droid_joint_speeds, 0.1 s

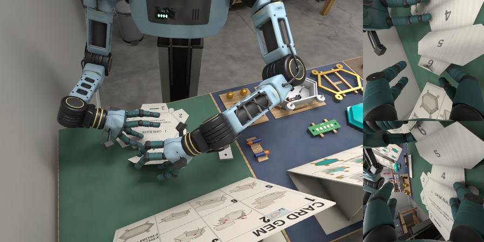R joints 10 14 -4 102 77 -98 106, 421 -84 70, -8 86 -50, 9 -49 -87, 112, tips 19 -66 131, 19 65 130, -19 64 132, -19 -65 131. L joints 53 23 -61 82 84 -54 -51, 544 -54 86, 15 -75 -64, 9 66 -75, 65, tips 19 41 131, 19 -40 131, -19 -40 131, -19 40 131. Torso joints 731. Base. Camera 778 33 654, -57 -1 -82, -4 100 2

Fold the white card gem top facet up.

[0.00, 0.00, 0.00, -0.01, 0.00, 0.00, 0.00, 0.00, 0.000, 0.000, 0.000, 0.000, 0.000, 0.000, 0.000, 0.010, -0.005, 0.000, 0.000, 0.000, -0.23, 0.20, 0.15, 0.25, 0.27, -0.02, 0.19, 0.42, 0.000, 0.000, 0.000, 0.000, 0.000, 0.000, 0.000, 0.000, 0.000, 0.000, 0.000, 0.000, 0.000, 0.000, 0.000, 0.00]
